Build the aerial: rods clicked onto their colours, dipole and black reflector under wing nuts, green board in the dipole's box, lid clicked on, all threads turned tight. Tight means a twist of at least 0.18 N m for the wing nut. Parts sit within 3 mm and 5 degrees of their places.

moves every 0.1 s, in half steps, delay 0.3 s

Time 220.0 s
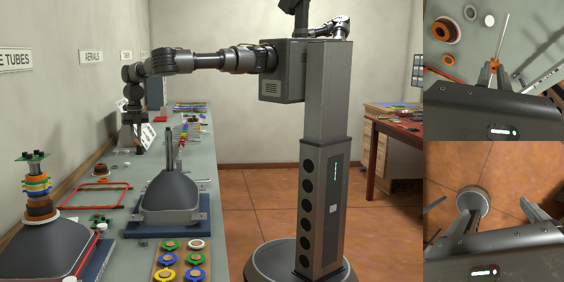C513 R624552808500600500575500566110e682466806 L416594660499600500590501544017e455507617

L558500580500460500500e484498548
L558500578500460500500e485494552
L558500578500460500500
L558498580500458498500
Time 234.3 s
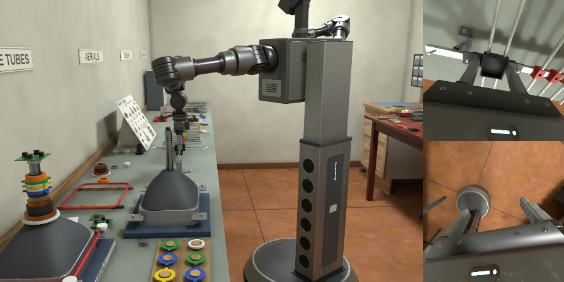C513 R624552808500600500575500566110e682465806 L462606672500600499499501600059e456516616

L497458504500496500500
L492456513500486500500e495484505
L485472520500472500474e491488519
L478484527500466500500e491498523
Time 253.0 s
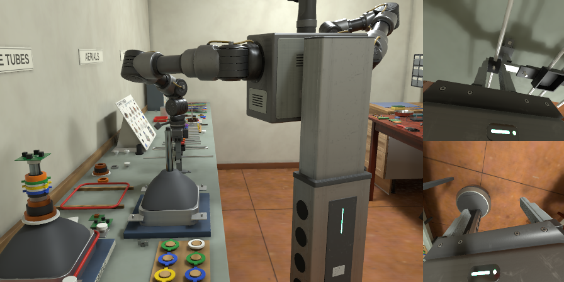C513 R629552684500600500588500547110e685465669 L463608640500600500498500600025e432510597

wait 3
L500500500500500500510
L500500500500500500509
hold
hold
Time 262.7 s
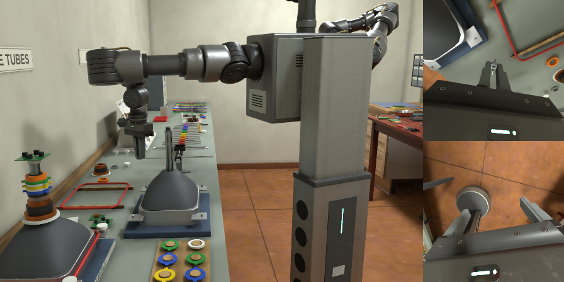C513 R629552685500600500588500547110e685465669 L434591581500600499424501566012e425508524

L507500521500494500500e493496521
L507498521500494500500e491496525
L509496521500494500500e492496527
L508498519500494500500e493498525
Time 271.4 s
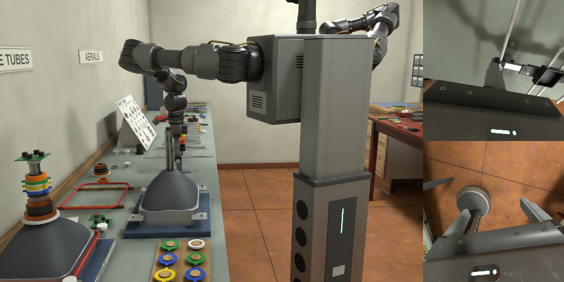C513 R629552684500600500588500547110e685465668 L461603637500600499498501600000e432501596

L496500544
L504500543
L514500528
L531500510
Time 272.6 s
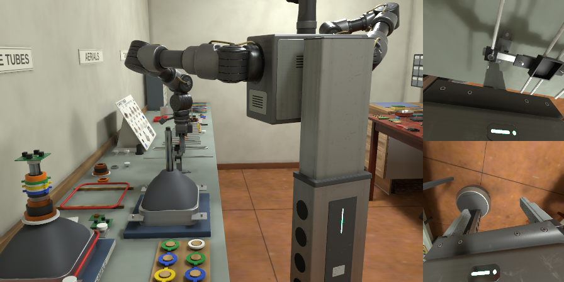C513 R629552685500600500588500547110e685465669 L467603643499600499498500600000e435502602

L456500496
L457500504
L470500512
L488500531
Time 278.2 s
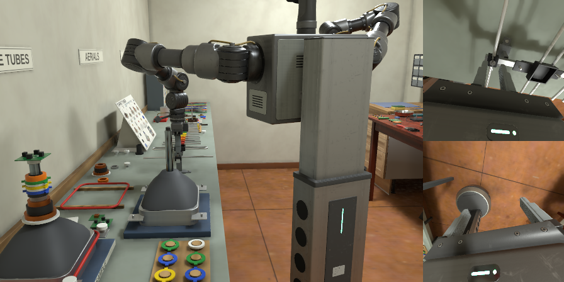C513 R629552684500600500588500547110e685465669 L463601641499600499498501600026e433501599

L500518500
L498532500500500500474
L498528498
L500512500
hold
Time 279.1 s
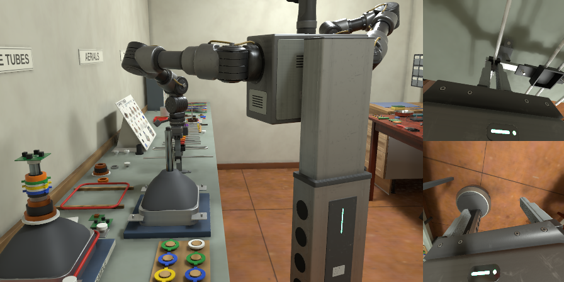C513 R629552684500600500588500547110e685465669 L463605641499600499498501600012e433503599

L499502504502580500500e498504498
L499502504502582500500
L499502504502582500500
L499502504500582500500
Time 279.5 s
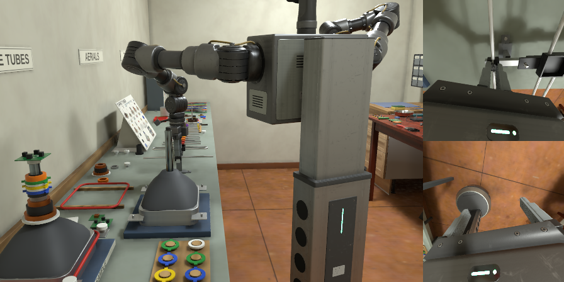C513 R629552684500600500588500547110e685465669 L463606641500600499531501595012e434503599

L501502504500582500500
L501502504500582500500e496504497
L499502504502582500500
L499502504502582500500
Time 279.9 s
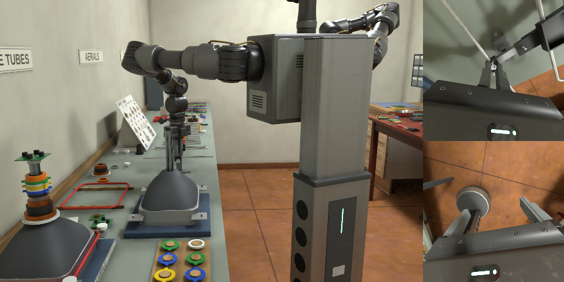C513 R629552684500600500588500547110e685465669 L463606641499600500572501569012e433503599

L499502504502580500500
L499502504500582500500
L499502504500582500500e497508496
L499502504500582500500
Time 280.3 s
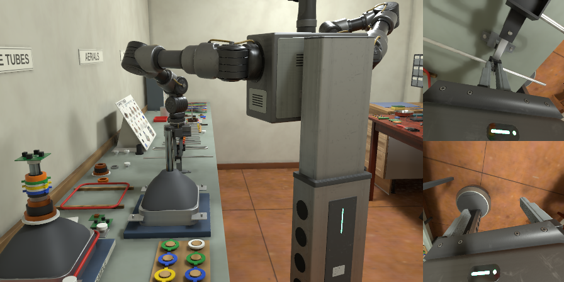C513 R629552684500600500588500547110e685465669 L463606641499600500598501520012e433503599

L499502504502580500500
L500500500500500500500
hold
R500502500
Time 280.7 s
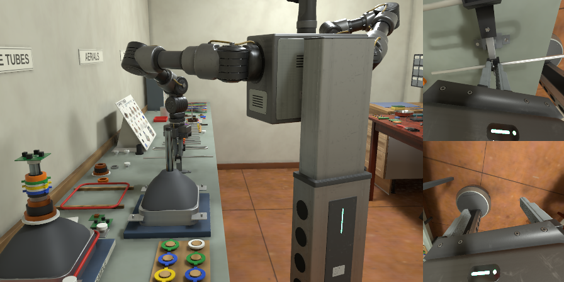C513 R629552684500600500588500547110e685465669 L463606641500600500591500459012e433504599

hold
hold
L500500500500498500514
hold
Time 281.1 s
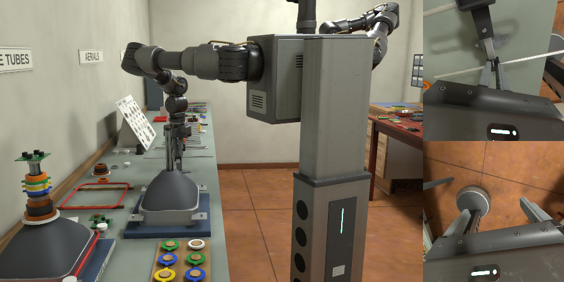C513 R629552684500600500588500547110e685465669 L463606641500600500591500459012e433504599

hold
hold
L500500500
L498486498
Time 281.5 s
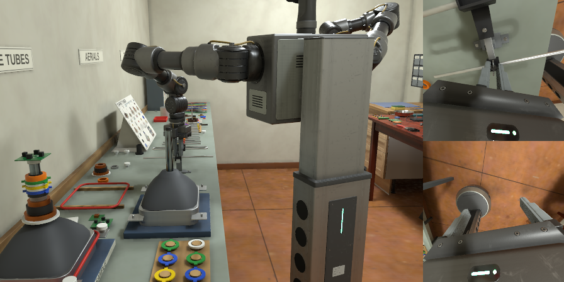C513 R629552684500600500588500547110e685465669 L463606641500600500591500459022e433504599

L499462496
L483452474500496500500
L461460440500492500494
L443478412500486500500e459484402
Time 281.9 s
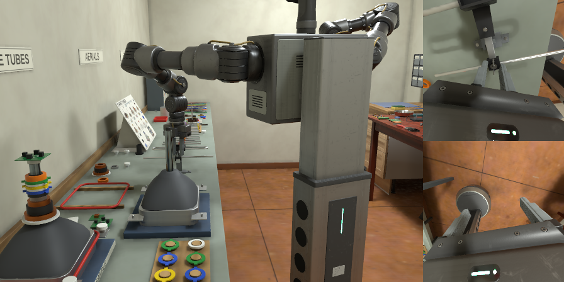C513 R629552684500600500588500547110e685465669 L462604640500600500591500459026e433504598

L438492401500486500500
L438498401500486500500
L440500403500484500500
L440500403500484500500
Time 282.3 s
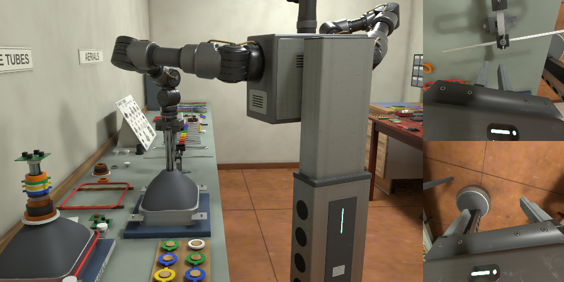C513 R629552684500600500588500547110e685465669 L454597628500600500594500466020e427499586

L438500403500484500500
L438500401498486500500
L440500403498486500500
L440500403500486502500
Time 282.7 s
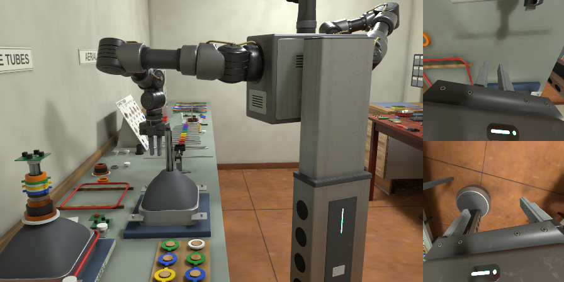C513 R629553684500600500588500547110e685465669 L442597608500600500597500476020e421501561

L440500405500486502500
L440500403500484500500
L440500403500484500500
Re498500500 L438500401498484500500e534518410
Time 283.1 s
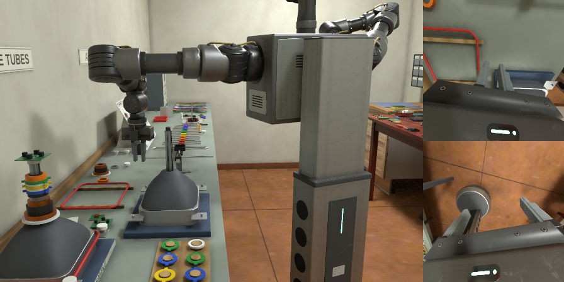C513 R629552684500600500588500547110e685465669 L431597591500600500599500484020e422506536

L438500401498486502500e533502422
L440500403498486502500e531486433
Re502500500 L438500403500484502500e530476441
L438500403500484502500e529466451
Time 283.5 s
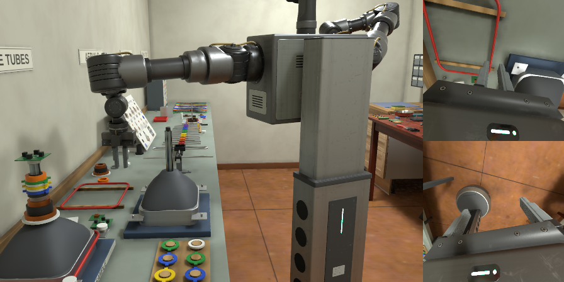C513 R629552684500600500588500547110e685465669 L417597569501600500600499497020e428512514

L438500403500486500500e523460463
L436498403500486500500e517460476
L438498403500484502500
L440498403500484502500
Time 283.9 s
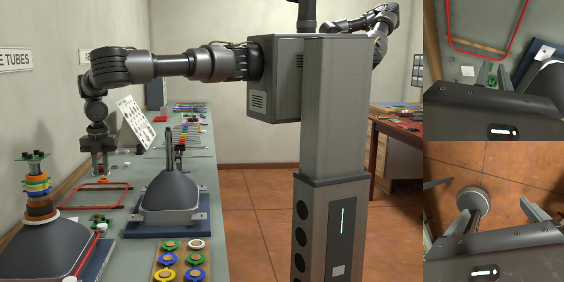C513 R629552684500600500588500547110e685465669 L405597549500600500600500507020e434508502

L440500403500486502500
L440502403500486500500
L440504405498486500500
L441518410498484500500
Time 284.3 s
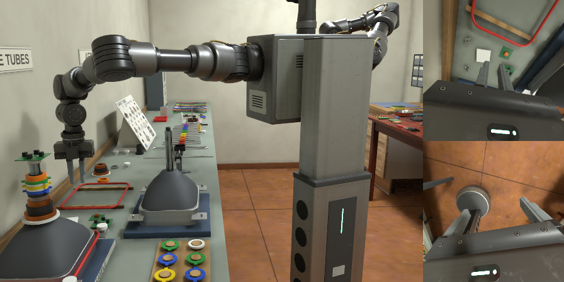C513 R629552684500600500588500547110e685465669 L392597529500600501598500518020e437502497

L447538414500484502500
L459552432500486502500
L475558462500490502500
L490552487
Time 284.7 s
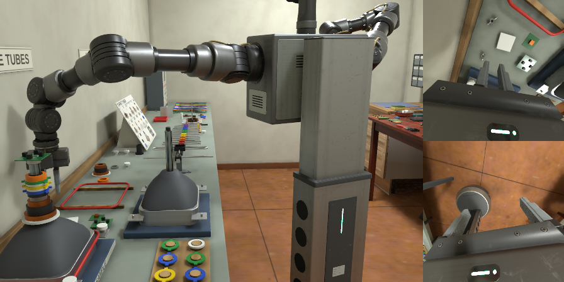C513 R629552684500600500588500547110e685465669 L380599510501600500596499528020e436502500

L498536498498496500500
L502520500
L502510502
hold
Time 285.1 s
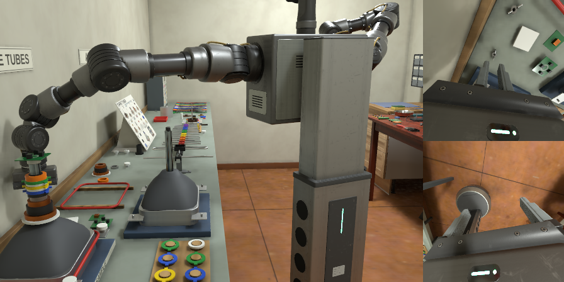C513 R629552684500600500588500547110e685465669 L375610503500600500594500534020e431508507

L500502500
hold
L500500500
hold
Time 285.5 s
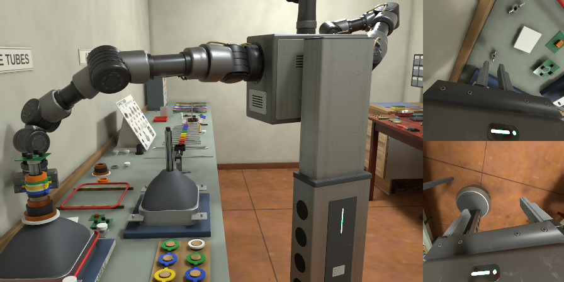C513 R629552684500600500588500547110e685465669 L376612503500600500594500535020e431509509

hold
L502512502
L501528504
L499548504502500502500
L498558502
L500552502
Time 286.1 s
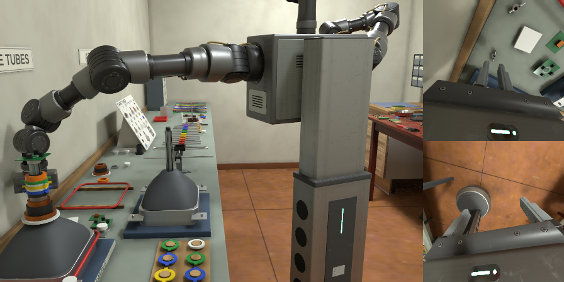C513 R629552684500600500588500547110e685465669 L376613503500600500594500535020e430509509

L500536502500500500500
L500522500
L502514498
hold
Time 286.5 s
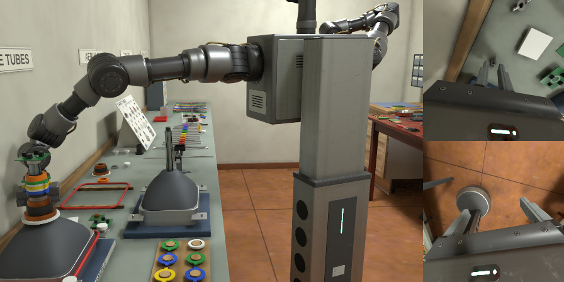C513 R629552684500600500588500547110e685465669 L375623504500600500594500535020e428513514

hold
hold
L500500500500500500480
hold
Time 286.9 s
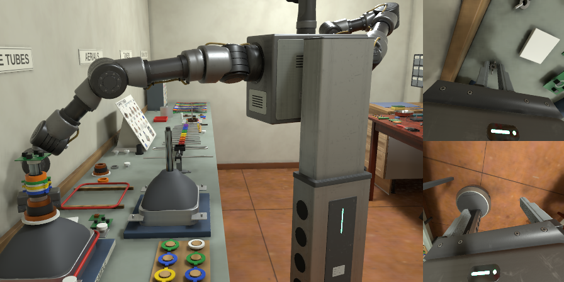C513 R629552684500600500588500547110e685465669 L376626504500600500594500535020e427515517

hold
hold
hold
hold
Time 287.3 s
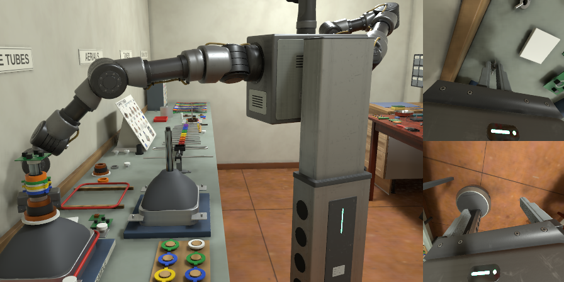C513 R629552684500600500588500547110e685465669 L376626504500600500594500535013e427515517

L500486500
L500462500
Re500500500 L502432500500496500500e516460458
L505406505500490500500e520444452
L514394514500480500500
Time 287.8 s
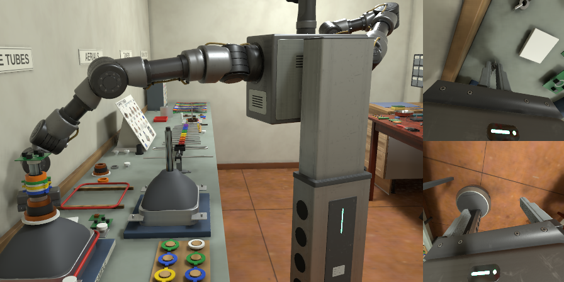C513 R629552684500600500588500547110e685465669 L376625504499600500594500535012e427514516

L524396531502470498500
L540418546500462498500
L554444562500460498500
L565470575500458500500
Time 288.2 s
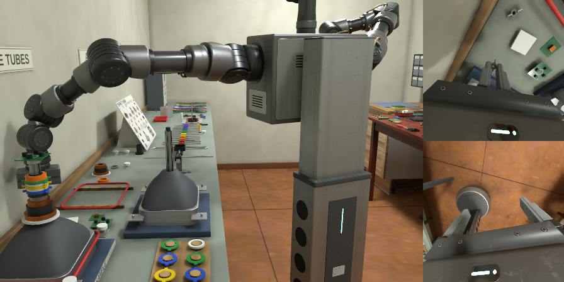C513 R629552684500600500588500547110e685465669 L377607505499600500590501544012e432504506

L568488584502458500500
L567498588502458500500e510510485
L561502591502460498500e501516496
L556502594502460498500e490516511
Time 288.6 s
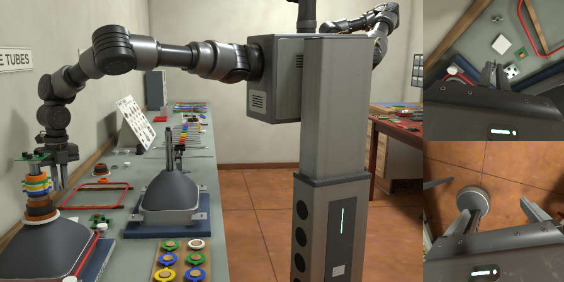C513 R629552684500600500588500547110e685465669 L389596517499600499574501567012e438497497

L550502595500460498500e481518524
L545502599500458500500
L541500600500458500500
L541500600500460500500
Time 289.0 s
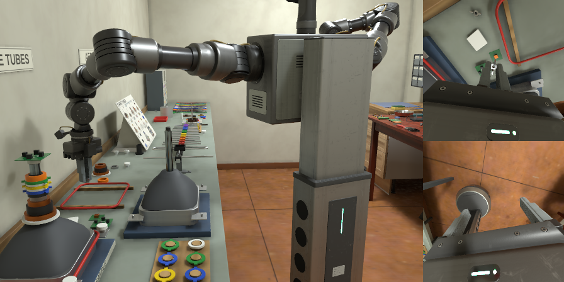C513 R629552684500600500588500547110e685465669 L401596536499600500553501585012e439498496

L541500600500460498500
L541500600500460500500
L539500598502458500500
L539500598502460500500
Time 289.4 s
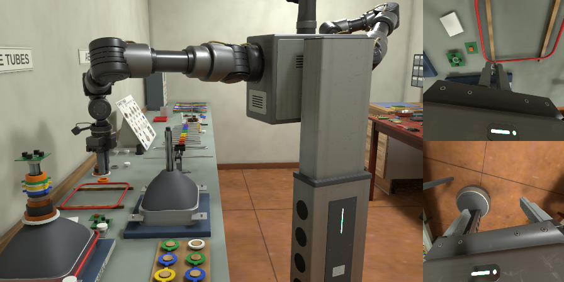C513 R629552684500600500588500547110e685465669 L409596556499600499526501596012e433503504

L541500598500460498500
L541500602500460498500
L539500600500460500500
L539500600500458500500e479516598
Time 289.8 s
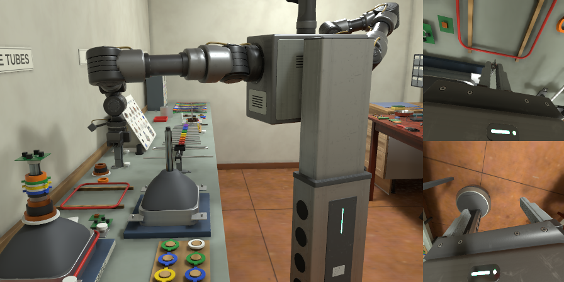C513 R629552684500600500588500547110e685465669 L417596573499600500502500600012e427507517

L541500600500458500500e484506605
L539500598500460500500e490500606
L541500598500460500500e496492608
L541500600500458500500e502478609
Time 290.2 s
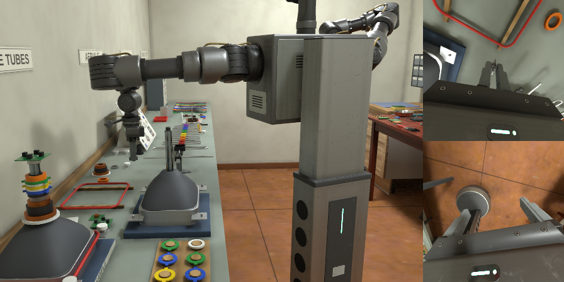C513 R629552684500600500588500547110e685465669 L426596596500600499470501595012e422512536

Re498502500 L539500600502458500500e508468610
Re500504500 L539500598502460500500e516464609
L541498598500460500500e522462610
L539498598500460500500e530478607
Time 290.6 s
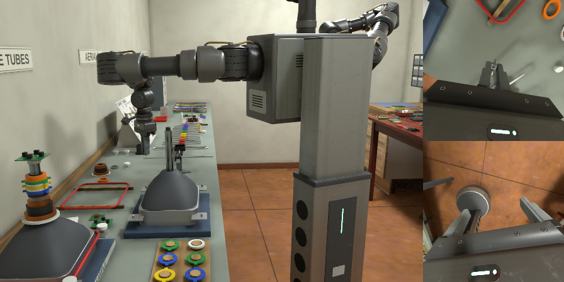C513 R629553684500600500588500547110e685465669 L434596616500600499444501583012e421510559

L539500600500458500500e533490601
L539500598500460500500e538494596
L541498598502460500500e548488597
L541502598500460500500e550498593
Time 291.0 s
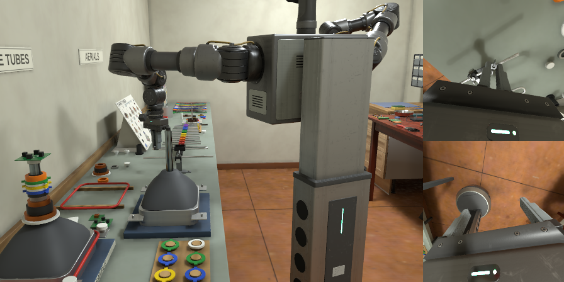C513 R629553684500600500588500547110e685466669 L442596637500600499423501564012e425504581

L539498598500460500500e553506588
L541498600502460500500e563510587
L539502598502460502500
L536502592500462500500
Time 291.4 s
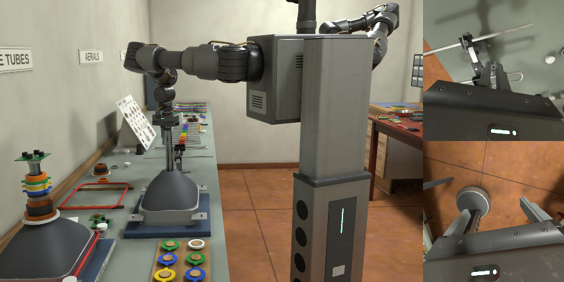C513 R629552684500600500588500547110e685466669 L450596657500600499408501539012e434503601

L534502581500468500500e573502572
R500500500 L528506566502474500500e563500557
L519506553502478502500
L512514532500484500500
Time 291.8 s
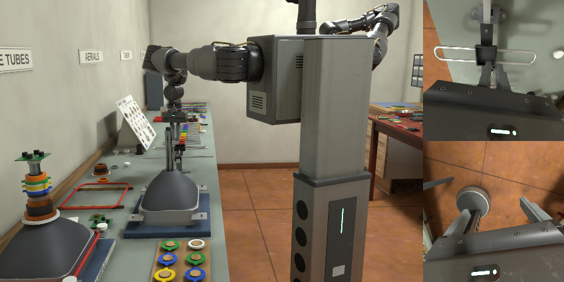C513 R629552684500600500588500547110e685466669 L458596676501600499401501513012e448505618

L506520515500492500500
L499520504
L500514500502500500500
hold
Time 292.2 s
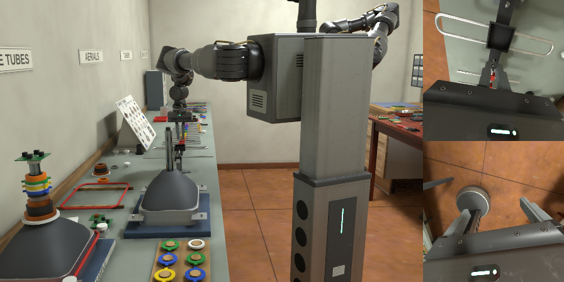C513 R629553684500600500588500547110e685465669 L462598685500600499400500499012e460507628

L500502498
hold
hold
hold
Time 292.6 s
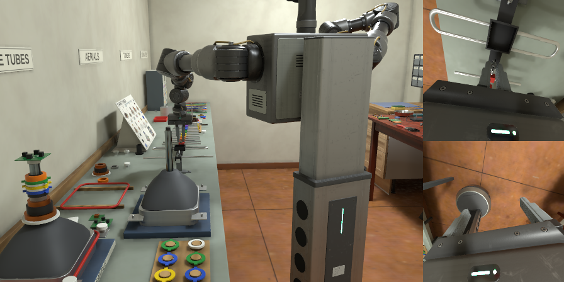C513 R629552684500600500588500547110e685465669 L462601686500600500400500499012e460509629

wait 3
L498504500
L498510502
L498516502
L500516500
L500514500
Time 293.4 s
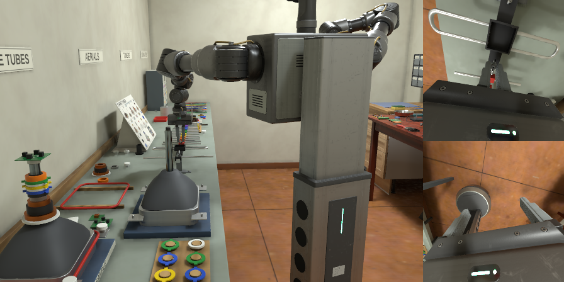C513 R629552684500600500588500547110e685465669 L462601686500600500400500499012e460509629

L500510500
L500510500
L500508500
L500508500
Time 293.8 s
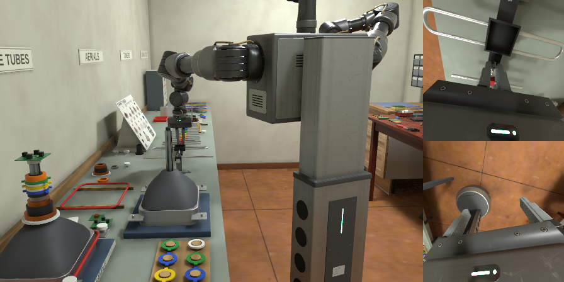C513 R629552684500600500588500547110e685465669 L462605686500600500400500499012e461511629

hold
hold
L500508500500542500500
L502508500500586500500
L502508500500610500500
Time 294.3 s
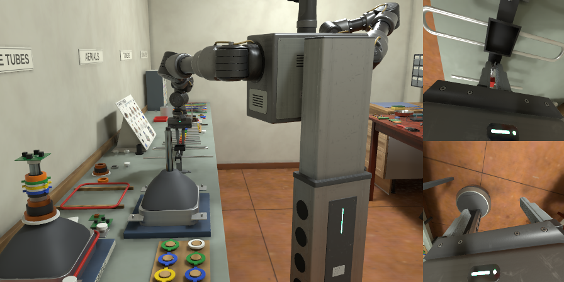C513 R629552684500600500588500547110e685465669 L462605686500600500400500499012e461512629

L502508500498612500500
L502508500498614500500
L502508500500614500500e502494502
L502508500500612500500e498502500
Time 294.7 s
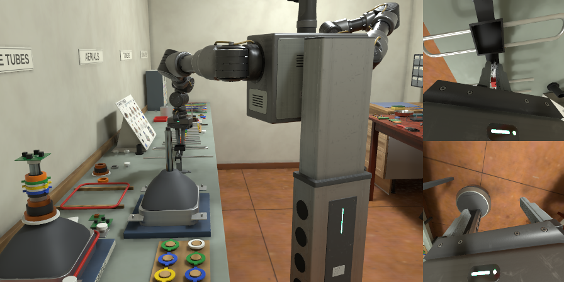C513 R629552684500600500588500547110e685465669 L462605686500600500410500544012e462510630

L502508500500606500513e498504498
L502508500500570500500e498506500
hold
L498500500500506500500
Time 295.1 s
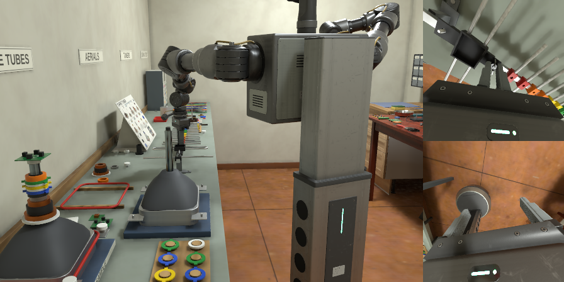C513 R629552684500600500588500547110e685466669 L462605686499600500467500594012e462508630

L498496498
L498480498
L500466502500500498475
L500472516
